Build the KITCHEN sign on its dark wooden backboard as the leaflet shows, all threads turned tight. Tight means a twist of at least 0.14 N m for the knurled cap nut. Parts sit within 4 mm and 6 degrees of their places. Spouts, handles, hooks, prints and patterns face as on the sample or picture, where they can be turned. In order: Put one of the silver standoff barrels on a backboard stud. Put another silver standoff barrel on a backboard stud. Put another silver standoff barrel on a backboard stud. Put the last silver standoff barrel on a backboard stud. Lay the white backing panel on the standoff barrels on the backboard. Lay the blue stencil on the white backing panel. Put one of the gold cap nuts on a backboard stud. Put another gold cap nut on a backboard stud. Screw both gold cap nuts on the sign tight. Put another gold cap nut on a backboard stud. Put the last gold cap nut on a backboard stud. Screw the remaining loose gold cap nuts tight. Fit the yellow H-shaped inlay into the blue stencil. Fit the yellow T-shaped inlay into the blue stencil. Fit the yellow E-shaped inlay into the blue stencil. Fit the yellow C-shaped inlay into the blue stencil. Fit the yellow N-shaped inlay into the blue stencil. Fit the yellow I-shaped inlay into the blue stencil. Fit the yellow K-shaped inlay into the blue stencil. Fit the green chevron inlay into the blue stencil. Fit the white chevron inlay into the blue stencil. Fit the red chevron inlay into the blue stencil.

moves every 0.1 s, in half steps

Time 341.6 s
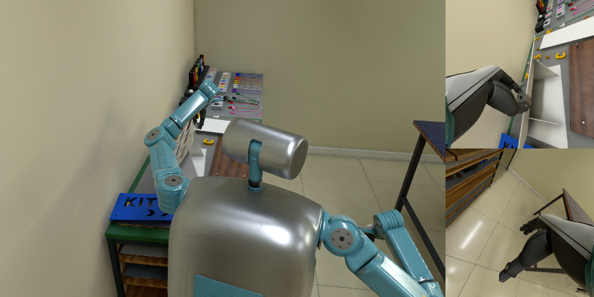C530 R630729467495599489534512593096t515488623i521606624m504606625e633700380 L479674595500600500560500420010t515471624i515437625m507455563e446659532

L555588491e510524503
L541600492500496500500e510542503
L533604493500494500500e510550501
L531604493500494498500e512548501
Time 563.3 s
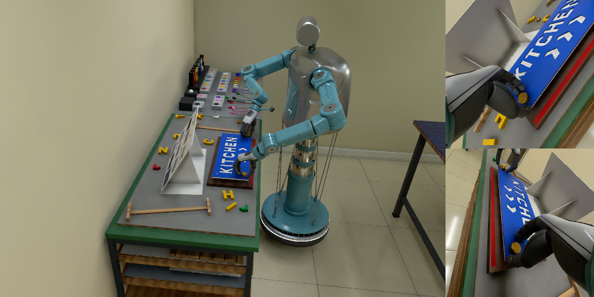C530 R543730684498600498435497424041t515519625i524574625m506575625e549672776 L531730587497600500594503465036t515479624i524428626m506428625e618650576

R498500500500450500500 L500500502502452500500
R498500500500452498500 L500500500500452500500
R500500500500448498500 L500500500500450500500
R500500500500444500500 L498500500500446500500
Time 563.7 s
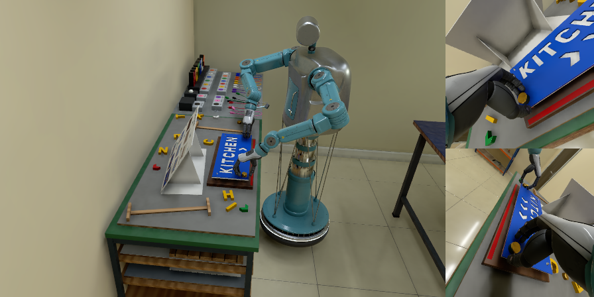C530 R543730684499600497462497408041t515519625i524574625m506575625e546664779 L531730587497600500600503495036t515479624i524428626m506428625e620649575

R500500500500442500500e482434482 L498500498500442500500
R498500500500440500500 L498500498498442502500
R496498498500442500500e492470479 L498498498498444502500
R498500498500446500500e505530491 L498498500500446502500e476510504
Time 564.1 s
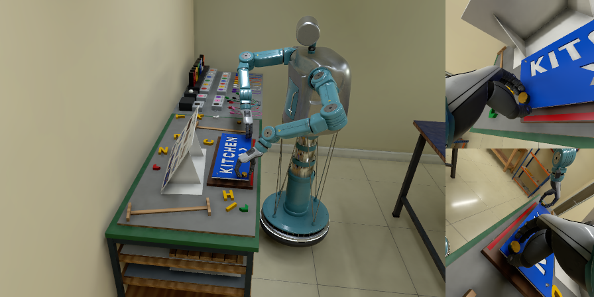C530 R542730684499600497508498400041t515519625i524574625m506575625e543653775 L531730587497600498592504539036t515479624i524428626m506428625e618651576

R502500500500446498500e514566497 L498500502500446500500
R500500502500438500500e519572484 L498498500500446500500
R502502500500418500500 L500502500500446500500
R502500500500402500500 L500500500500452500500
